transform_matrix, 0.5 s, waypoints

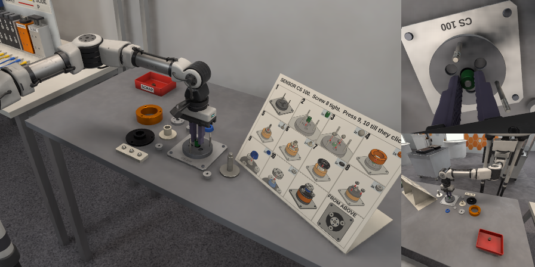R 672 -402 52, 0 0 -100, -1 100 0, 17. Base. Camera -76 -909 693, 69 46 -57, 55 -83 0
matrix: -1.000 -0.008 0.002 0.672 -0.008 1.000 -0.003 -0.402 -0.002 -0.003 -1.000 0.052; gripper: 0.017
base: 0.000 0.000 0.000

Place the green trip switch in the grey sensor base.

matrix: -1.000 -0.008 -0.001 0.672 -0.008 1.000 0.001 -0.402 0.001 0.001 -1.000 0.038; gripper: 0.012
